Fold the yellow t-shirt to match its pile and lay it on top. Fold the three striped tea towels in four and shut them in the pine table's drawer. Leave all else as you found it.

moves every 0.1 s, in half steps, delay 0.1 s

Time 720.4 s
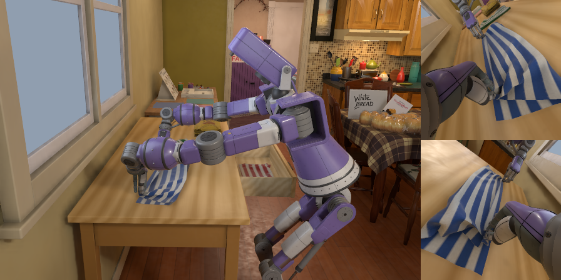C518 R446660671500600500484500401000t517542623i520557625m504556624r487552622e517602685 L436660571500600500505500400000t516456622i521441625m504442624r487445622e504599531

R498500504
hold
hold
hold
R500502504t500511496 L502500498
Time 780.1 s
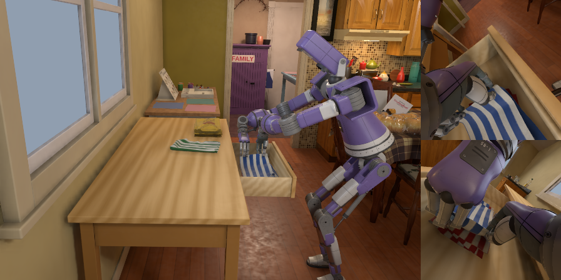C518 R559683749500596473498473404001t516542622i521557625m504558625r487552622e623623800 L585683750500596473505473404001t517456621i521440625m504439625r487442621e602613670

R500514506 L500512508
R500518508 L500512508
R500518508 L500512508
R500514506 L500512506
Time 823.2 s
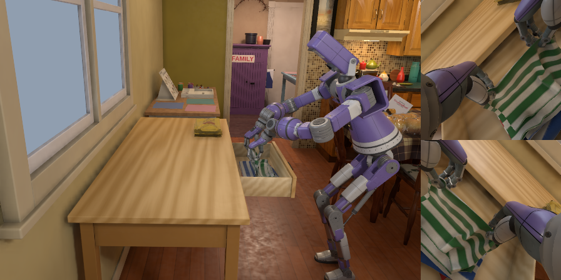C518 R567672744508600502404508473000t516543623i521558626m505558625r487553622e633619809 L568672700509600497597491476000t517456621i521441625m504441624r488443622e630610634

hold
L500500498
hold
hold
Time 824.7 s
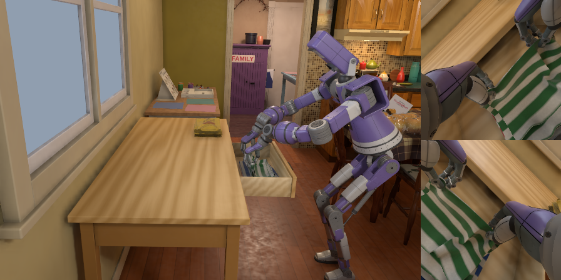C518 R561680744507600502404507473000t516543623i521558626m505558625r487553622e632621805 L562680700507600498597493475000t517456621i521441625m504441624r488443622e630613638

R486528502500500504500 L486526500502498504500
R488528500498500504500 L488526498502500506500
R488528500498498506500 L486526498502500506500
R490526500498498508500 L488528498502500506500
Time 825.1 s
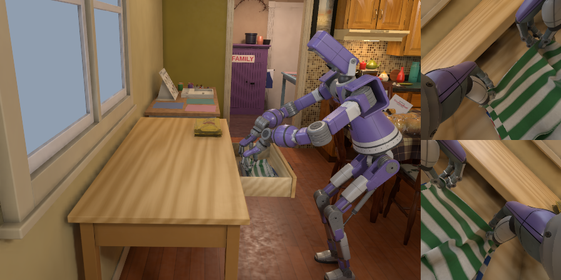C518 R559685744504600501404504473000t516543623i521558626m505558625r487553622e633623803 L560685700504600499597496476000t517456621i521441625m504441624r488443622e630615640

R492522502 L492522500502500506500e500506508
R494516502500500504500 L494516500
R496508502 L496508498500500504500
R500504500
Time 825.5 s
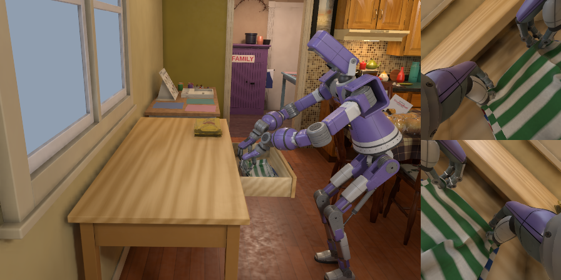C518 R557689744501600501404501472000t516543623i521558626m505558625r487553622e634624802 L558689700501600500597499476000t517456621i521441625m504441624r488443622e630617641

hold
hold
R500500502498502502500
R498500502498502504500t501510496 L498498500502500504500
R498500502498500508500t500506498i500491497m500497499r500501500 L496498500502500508500t500493498
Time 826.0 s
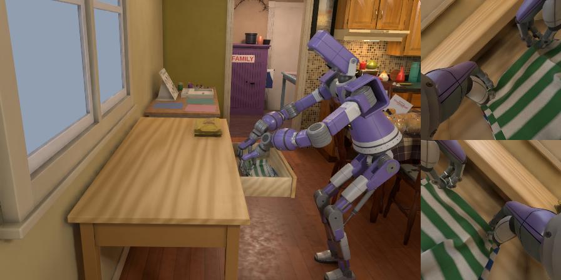C518 R557689744500600500404500472000t516543623i521558626m505558625r487553622e634625802 L558689700500600500597500476000t517456621i521441625m504441624r488443622e631618641

R498500500498500510500t499497500i500497499m499500500r500505500 L496498498502500508500i500508498m500502499
R496500502496500510500t499489502i500503500m499503501r500509500 L496500498502500508500t499498500i500505499m500501500r500499500
R494498502496500510500t499490502i500502500m500502501r500506500e506502508 L496498500502500510500t499507502i500501500m500499501r500496500
R494498502496500510500t499486502i500508500m500507501r500508500 L496498500504500512500t498515503i500495501m500495501r500492500
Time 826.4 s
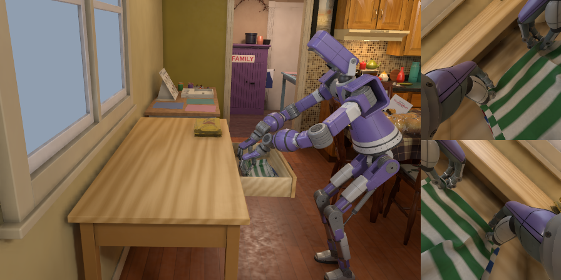C518 R556689744493600498404493473007t515537624i521559625m504560625r487559622e636626803 L557689700494600502597506476001t517456622i521441625m504440625r488443622e632619640

R494498498496500512500t500496501i500502500m500502500r500502500 L494498500504500514500t498512502i500497500m500498500r500495500
R488498500494502520500t500494500i500506500m500506500r500507500 L488498500506500520500t499513501i500492500m500494500r500493500
R480496500492502528500t500500499i500501500m500501500r500502500 L478496502508500526500t500504500i500499500m500499500r500499500
R474494500491500532500t500496500i500504500m500504500r500505500 L474494500507500530500t500505500i500495500m500495500r500495500
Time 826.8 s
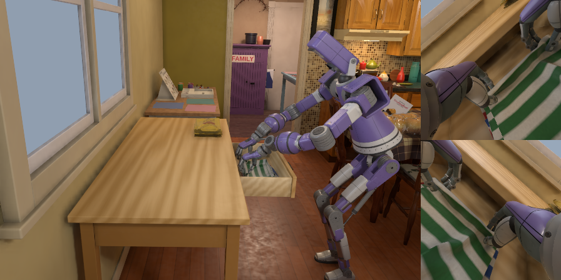C518 R554689744484599495405484473019t515529625i521564626m504564626r487564622e638628804 L555688700484599504596516476017t515469624i521437625m504437625r488436622e635621639

R474490500491500530500t500497500 L474488498507500530500m500497500
R482480500494500526500 L482480498506500526500
R492472502496500518500 L492472500504500518500
R502464502498500510500 L502464500504500512500
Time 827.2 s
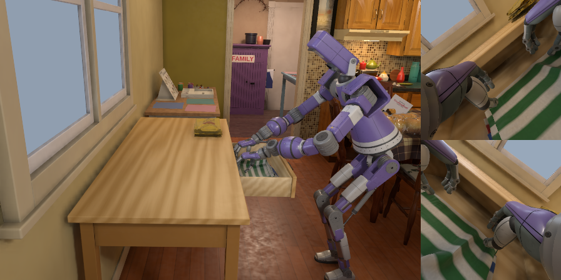C518 R549685744463592489411462475027t515526625i521567626m504567626r487568622e644634803 L549685700464593509590538477027t515474624i521432625m504432625r487432622e640628639

R510462500498500504500 L510462500e502488478
R516460500e502486524 L516462500
R518464500 L518462500
R518462500 L518462500
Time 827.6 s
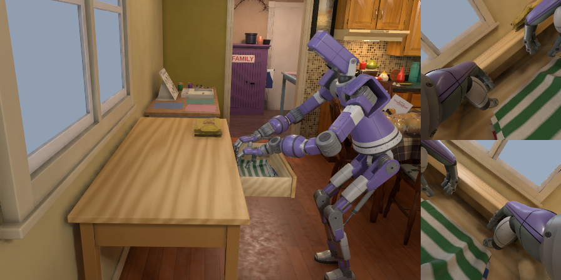C518 R550678744461591488412459475027t515526625i521567626m504568626r487568622e645632807 L551678700460591510588541478027t515474624i521432625m504432625r487431622e641626635

R520464500 L520464500
R520462502502500498500 L520462498498500498500
R520464502502498496500i500501500m500501500 L520464498498500496500t500501500
R520464502502498494500 L518464496498502494500
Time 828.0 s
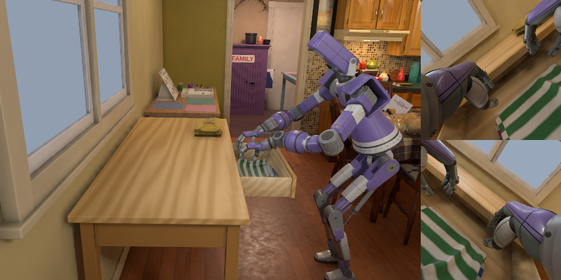C518 R555670744461591489412460475027t515526625i521567626m504568626r487568622e646629812 L555669700461592510589540478027t515474624i521432625m504432625r487431622e642622630

R520464506502498494500r500501500 L520464494498502494500
R522464508500498494500 L520464490498502494500
R522466510500498494500 L522466488498502494500
R522466510502498494500 L522466486498502494500
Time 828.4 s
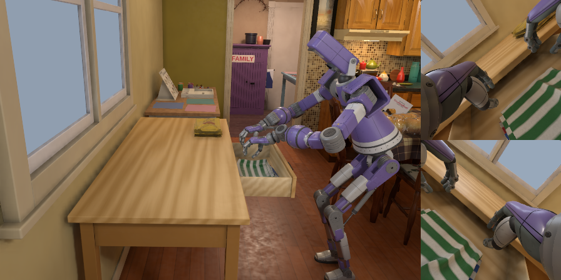C518 R559662746465593489411463474028t515525625i521568626m504568626r487569622e646625817 L560662698465593509590536476028t515475624i521432625m504432625r487431622e642617626

R522468512502498494500t500499500i500501500e498472524 L522466484500502494500t500501500i500499500m500499500r500499500e504470474
R522470514502498494500 L522470482500502494500e504470474
R522470516m500501500 L522470480498502494500e508472474
R524472516502498496500 L524474480e510474474
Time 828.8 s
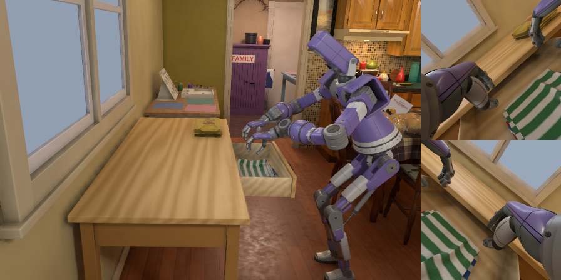C518 R563656748468594490410467472029t515525625i521569626m504569626r487569622e646621821 L564656696468594509591533475029t515475624i521431625m504431625r487431622e643613622

R522474516502498494500 L522472478498502496500e512474474
R522476516502498494500 L524476478498502494500
R522474518500498494500t500499500r500501500 L522472476498502494500i500499500m500499500r500499500
R524476520500498494500 L524476476498502494500
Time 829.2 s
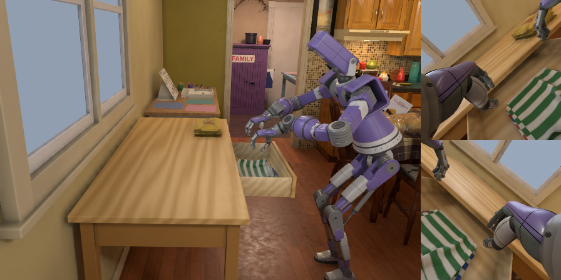C518 R568651751471595491409470471030t515525625i521569626m504569626r487569622e647616825 L569651691471595508592530473030t515476624i521431625m504431625r487430622e646608616

R524478520502498496500 L524478476
R520482516502498496500 L520482480500502496500
R514488510 L514488484
R508492506 L506492490500500498500
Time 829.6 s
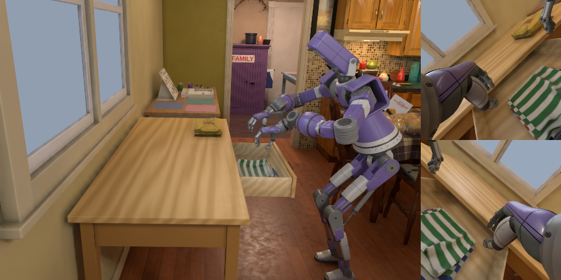C518 R573646755475596491409473469030t515524625i521569626m504569626r487570622e650611830 L574646686475596508592526472030t515476624i521430625m504430625r487430622e650603611

hold
hold
hold
B501502500
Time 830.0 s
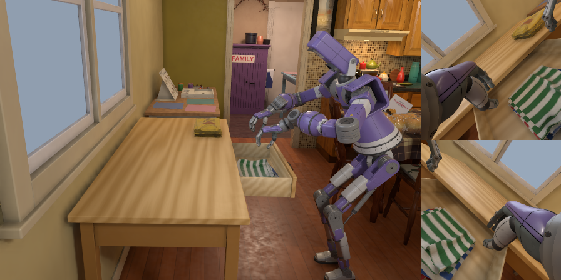C518 R574646756475596491409474469031t515524625i521569626m504569626r487570622e650611831 L575645685475597508592526472030t515476624i521430625m504430625r487430622e650602611

B504506500
B507512500
B511518500
B514525500
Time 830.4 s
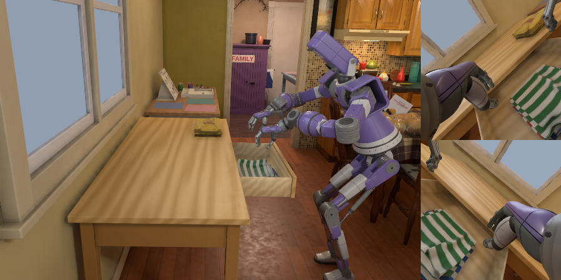C518 R572646752475596491409473469031t515524625i521569626m504569626r487570622e648611826 L572645681475597508592526472030t515476624i521430625m504430625r487430622e648602606

L500502498 B517529500
B519533500
B520535500
B521537500
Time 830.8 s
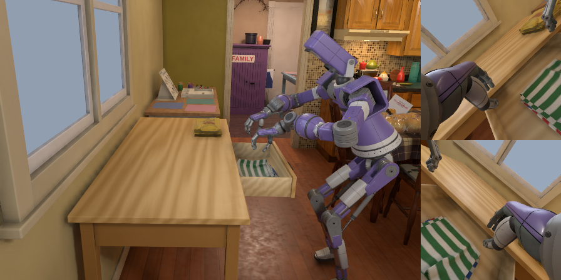C518 R564646738475596491409474469031t515524625i521569626m504569626r487570622e641611813 L565645668475597508592526472030t515476624i521430625m504430625r487430622e640602593

B521537500
B520536500
B519534500
R500500500 B517530500
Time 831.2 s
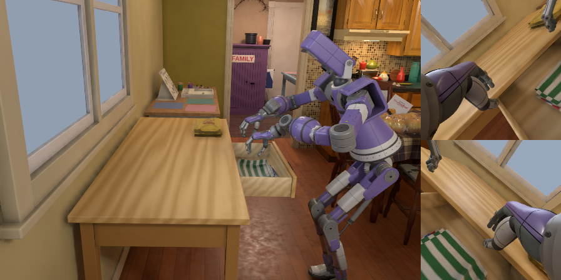C518 R557646725475596491409474469031t515524625i521569626m504569626r487570622e634611801 L558646654475597508592526472030t515476624i521430625m504430625r487430622e634602582

B514525500
B511519500
B508514500
B504507500
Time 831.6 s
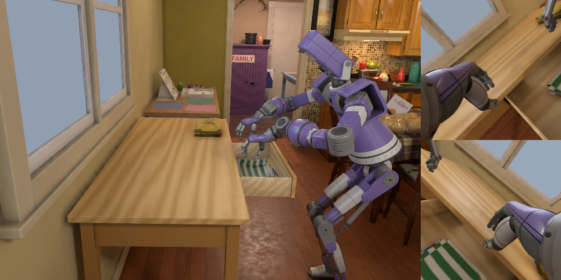C518 R551646714475596491409474469031t515524625i521569626m504569626r487570622e628611789 L552646644475597508592526472030t515476624i521430625m504430625r487430622e628602569

hold
hold
hold
hold
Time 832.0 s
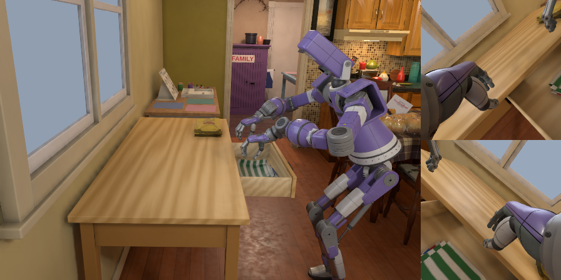C518 R551646714475596491409474469031t515524625i521569626m504569626r487570622e627611789 L552645644475597508592526472030t515476624i521430625m504430625r487430622e627602569

R500500500t500501500r500499500
R506500512
R514500526500500502500t501502500i500498500m500499500r500498500
R523500542
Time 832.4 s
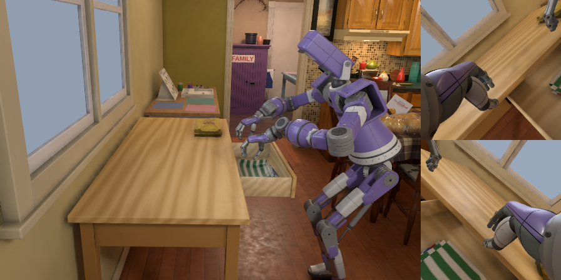C518 R552646716475596491409473469029t515525625i521569626m504569626r487569622e630610791 L552645644475597508592526472030t515476624i521430625m504430625r487430622e627602569

R533500555498498504500t500501500r500498500
R537500559498498504500t500506499i500497499m500497499
R539500559498498504500t500502500i500497500r500497500
R541500559498498504500t500503499i500497499
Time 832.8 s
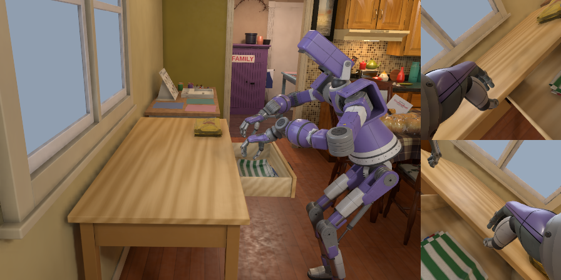C518 R558646726472596490410471468024t515528624i521566625m504567625r487567622e638604797 L552645644475597508592526472030t515476624i521430625m504430625r487430622e627602569

R543502557500498504500t501507498i500495499m500498499r500497500
R545500555500500504500t500499500i500499500m500501500
R547500553498500504500t500503500i500498500m500499500r500497500
R551500551498498504500t499497501i500501501m500499501
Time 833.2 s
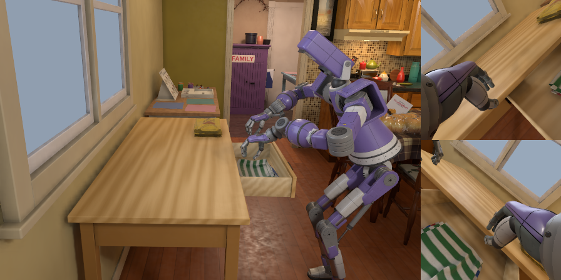C518 R568645739469594489411467468019t515531624i521563625m504566625r487564622e654588806 L552645644475597508592526472030t515476624i521430625m504430625r487430622e627602569

R553502547498498504500t500502501i500497501m500496501r500497500
R555502543498498506500i500498500m500496500
R557502539t500501500i500499500m500499500r500497500
R561502535498498506500t500508498i500495498m500497499
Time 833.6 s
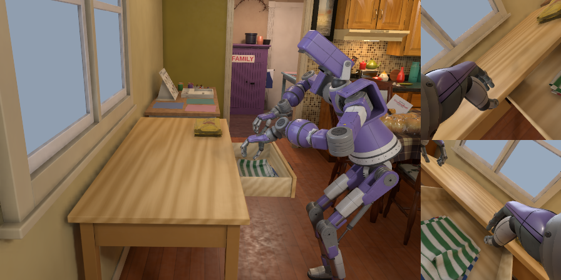C518 R578646747466593487413464467014t515532625i521561625m504562625r487561622e661575807 L552645644475597508592526472030t515476624i521430625m504430625r487430622e627602569

R561502531498498508500t500504500i500497500m500495500r500497500
R565506529496498510500t500504499i500498499m500499499e570482493
R566512525496498510500t500498501i500501501m500499500r500498500e570496491
R566516521496498510500t500499500i500501500
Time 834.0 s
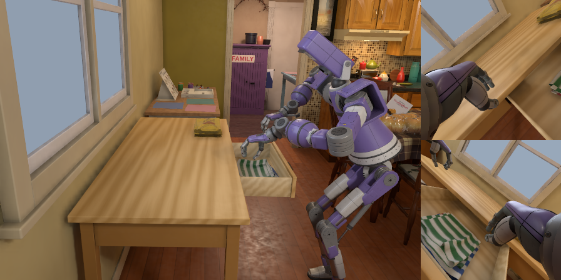C518 R592647754460590485416457467007t515537624i521558625m504560625r487558622e677566805 L552645644475597508592526472030t515476624i521430625m504430625r487430622e627602569

R568522519496498508500t500505499i500497500m500497500r500496500
R566526519496496508500t500503500i500496500m500497500r500494500
R566530515496496510500m500496500
R562534509494496512500t500501501i500496500m500496500r500496499
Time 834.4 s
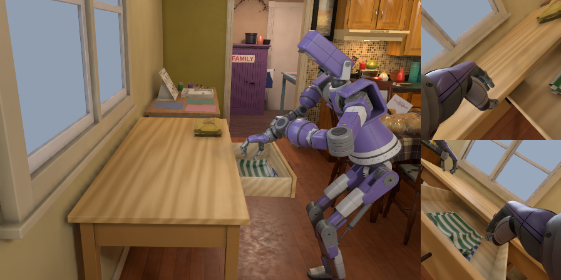C518 R606651758454587482420450467002t515539624i521555625m504557625r487553622e685565803 L552645644475597508592526472030t515476624i521430625m504430625r487430622e627602569

R558542503494498514500t500502500i500496500m500496500
R548550499494498514500t500503500i500496500m500496500
R542558495494498516500t500502500i500499500m500501500e434550519
R534564493494498516500t500505499i499497499m500499500e416568517
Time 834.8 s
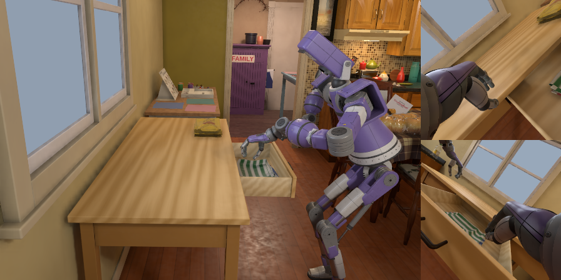C518 R616661758445580477426440469000t515540624i521552626m504553625r487551621e677571806 L552645644475597508592526472030t515476624i521430625m504430625r487430622e627602569

R524566492494500514500t501511496i499493497m500497499e422582509
R514568492494502514500t502517493i499490496m501495498
R506570492496504514500t501508497i500494498m500498499
R500572492496504514500t501501500i500498499m500501500
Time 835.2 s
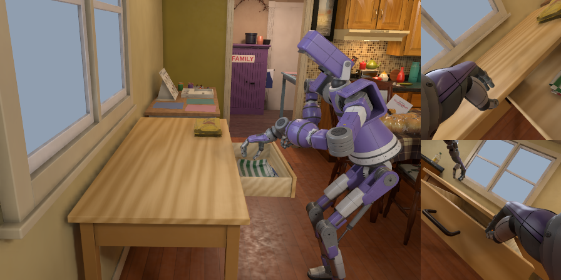C518 R619674756437573474433432472000t515544623i521552625m504551624r487551621e662590806 L552645644475597508592526472030t515476624i521430625m504430625r487430622e627602569

R496570494496504512500
R496556496496504510500
R494542496498504506500
R496522498
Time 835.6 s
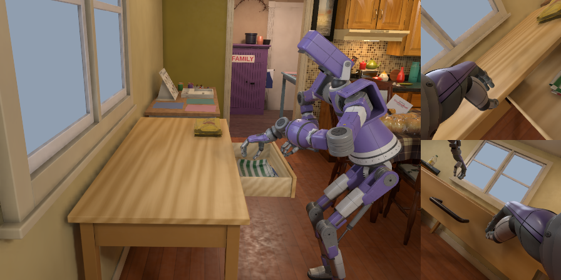C518 R619685755431567473437426476000t515542624i521552625m504552624r487551621e656603802 L552645644475597508592526472030t515476624i521430625m504430625r487430622e627602569

R498508500500502500500
hold
hold
hold
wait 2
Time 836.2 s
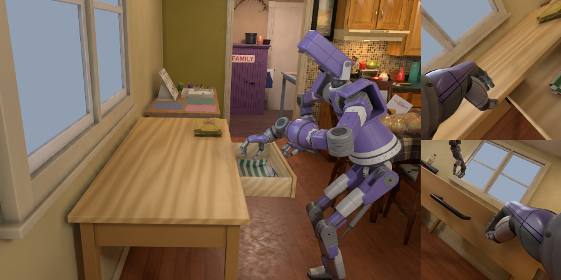C518 R618687755431567474437426476000t515542624i521552625m504552624r487551621e655607801 L552645644475597508592526472030t515476624i521430625m504430625r487430622e627602569

R502500502
hold
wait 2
R492502500500500502500
R482504500500500504500
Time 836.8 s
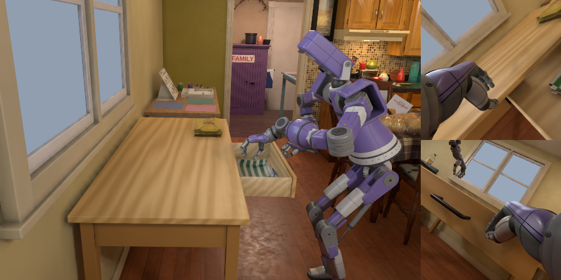C518 R618687755430567474437426476000t515542624i521552625m504552624r487551621e655607801 L552645644475597508592526472030t515476624i521430625m504430625r487430622e627602569

R470508499498500506500
R464508497498500508500
R456506497498502508500r500502501
R450506497498504506500
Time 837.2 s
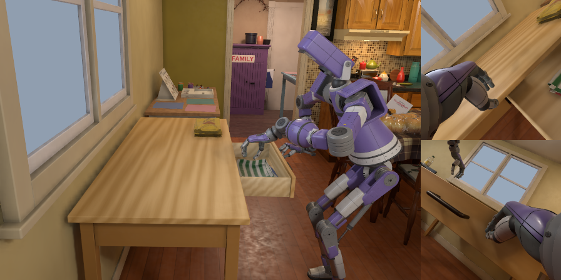C518 R612688755427563473441422477000t515542624i521552625m504550624r488548620e653609800 L552645644475597508592526472030t515476624i521430625m504430625r487430622e627602569

R448506497498504506500
R450506497498504506500
R448504497498506506500
R450504497498506506500
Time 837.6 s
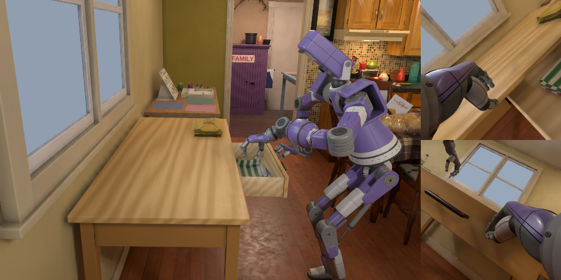C518 R603689755423559475444419481000t515542624i521552625m504550623r488549621e651612798 L552645644475597508592526472030t515476624i521430625m504430625r487430622e627602569

R448504497498506506500
R448504497498504506500
R448502499498504506500
R450502499498506506500
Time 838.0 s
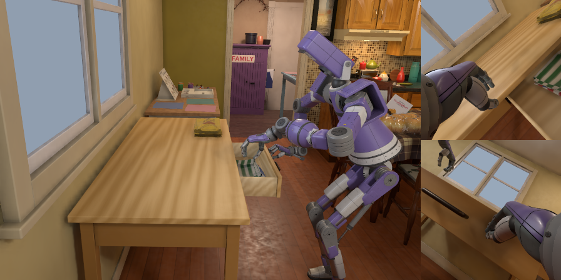C518 R594689754419554477448416484000t515542624i521552625m504550623r488549621e648615796 L552645644475597508592526472030t515476624i521430625m504430625r487430622e627602569

R450502497498506506500
R450502497498506506500
R448502499496504506500
R448502499496504506500
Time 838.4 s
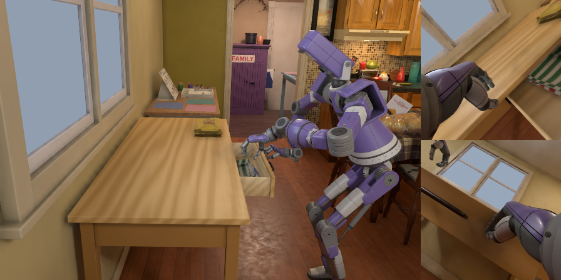C518 R585689754416550480451414487000t515542624i521552625m504550623r488549620e645619793 L552645644475597508592526472030t515476624i521430625m504430625r487430622e627602569

R448504497498506506500
R450502497498506506500
R448502497498506506500
R448502499500506506500
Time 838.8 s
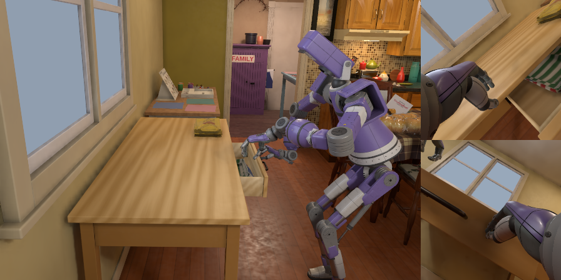C518 R578689754413547482455411490000t515542624i521552625m504550623r488549621e643621790 L552645644475597508592526472030t515476624i521430625m504430625r487430622e627602569

R448502499500506506500
R450502497498506506500e474514478
R450502497498506506500
R450502497500506506500
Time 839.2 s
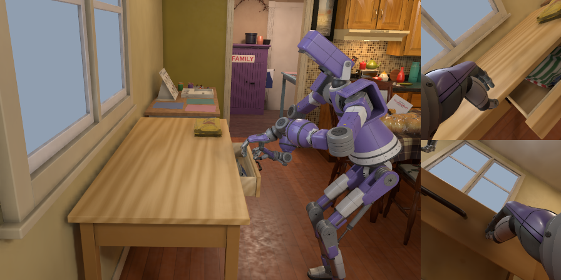C518 R569689753411542485458409493000t515542624i521551625m504550623r488550621e639625787 L552645644475597508592526472030t515476624i521430625m504430625r487430622e627602569

R448502497500506506500
R448502497500506504500
R448504497500506504500
R450504497498506506500
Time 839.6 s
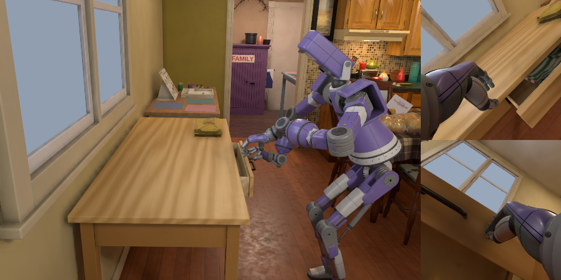C518 R558690753408539489462408494000t515541624i521551624m504551624r488551621e635628781 L552645644475597508592526472030t515476624i521430625m504430625r487430622e627602569

R450502497498506506500
R450502497500506506500t500503499m500501501
R448502495500506506500
R450502495500506504500t501503499i500500501
